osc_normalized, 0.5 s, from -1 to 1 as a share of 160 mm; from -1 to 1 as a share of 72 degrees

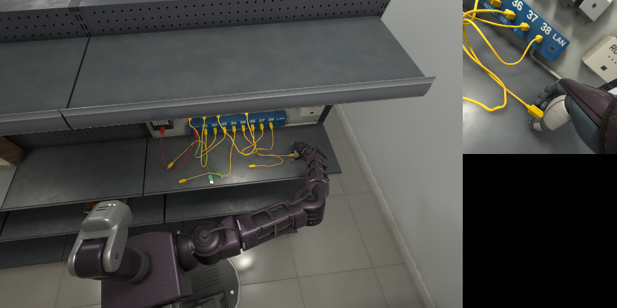R 388 -624 1066, 9 7 -99, 97 -22 7, 25, tips 12 21 105, 18 58 105, 3 58 105, -10 58 102, -23 60 92. Base. Camera -48 -202 2001, 48 -13 -87, -28 -96 -1

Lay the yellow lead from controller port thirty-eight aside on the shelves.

[0.001, 0.004, -0.025, 0.000, 0.000, 0.000, 0.42, 0.000, 0.016, -0.001, 0.000, -0.016, 0.000, 0.000, -0.016, 0.000, 0.002, -0.021, 0.002, -0.001, -0.015, 0.000, 0.000, 0.000, 0.000]
